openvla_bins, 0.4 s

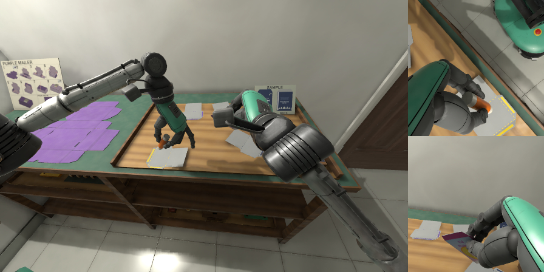R 71 -57 395, -33 12 94, 28 -94 22, 0, tips 15 39 122, 23 49 125, 6 49 124, -10 43 55, -22 42 51. L -127 18 463, -48 63 61, -84 -52 -12, 12, tips 15 -31 124, 21 -59 127, 4 -58 126, -20 -135 106, -20 -37 55. Base. Head 18 29. Camera 1204, -7 -74 -67

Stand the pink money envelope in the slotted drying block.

162 106 143 103 81 142 0 128 128 128 128 128 128 128 128 128 128 128 128 128 128 128 146 126 134 146 144 104 0 128 128 128 128 128 128 128 128 128 128 128 128 128 128 128 128 128 128 128 128
